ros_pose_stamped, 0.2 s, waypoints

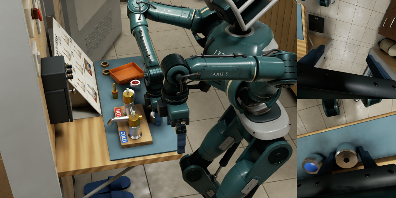R 324 -75 24, 0 0 -100, 1 100 0, 60. L 371 466 395, 0 0 -100, 0 100 0, 110. Base. Camera 601 1456 1263, -13 -80 -59, -98 19 -4
right_pose: {position: {x: 0.3244, y: -0.0751, z: 0.0239}, orientation: {x: 0.005, y: 1.000, z: 0.000, w: 0.002}}
right_gripper: {position: 0.0599}
left_pose: {position: {x: 0.3714, y: 0.4664, z: 0.3951}, orientation: {x: 0.000, y: 1.000, z: 0.000, w: 0.000}}
left_gripper: {position: 0.1100}
base: {forward: 0.0000, left: 0.0000, turn_left: 0.000}

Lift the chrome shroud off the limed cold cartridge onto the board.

right_pose: {position: {x: 0.3246, y: -0.0753, z: 0.0236}, orientation: {x: 0.004, y: 1.000, z: 0.001, w: 0.002}}
right_gripper: {position: 0.0637}
left_pose: {position: {x: 0.3714, y: 0.4665, z: 0.3953}, orientation: {x: 0.000, y: 1.000, z: 0.000, w: 0.000}}
base: {forward: -0.0001, left: -0.0001, turn_left: 0.000}
